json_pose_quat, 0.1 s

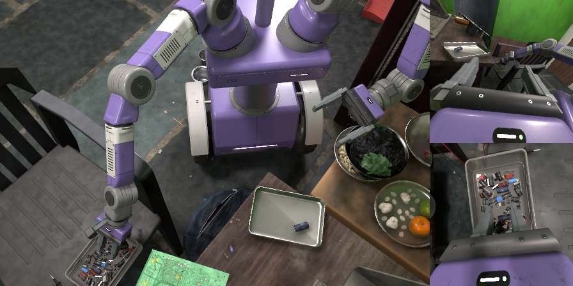R 585 -537 499, 45 -34 -83, -61 -79 0, 37. L 425 80 865, 38 -92 -7, -92 -39 12, 94. Camera 891 -251 1739, -45 5 -89, 10 99 0
{"right": {"position": [0.585, -0.537, 0.499], "rotation": [0.095, 0.905, -0.306, 0.278], "gripper": 0.037}, "left": {"position": [0.425, 0.080, 0.865], "rotation": [0.412, 0.631, -0.371, 0.543], "gripper": 0.094}}

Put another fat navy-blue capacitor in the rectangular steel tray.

{"right": {"position": [0.588, -0.539, 0.491], "rotation": [0.096, 0.905, -0.305, 0.279]}, "left": {"rotation": [0.413, 0.630, -0.371, 0.543]}}
